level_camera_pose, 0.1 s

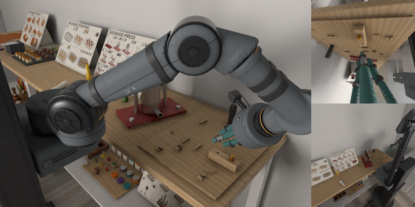R 198 434 588, -25 70 67, -27 61 -74, 26. Base. Camera 546, 0 47 88, 100 0 0
R549609397475570567473561426026 B500500500

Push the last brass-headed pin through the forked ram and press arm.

R557613392481571568502569428026
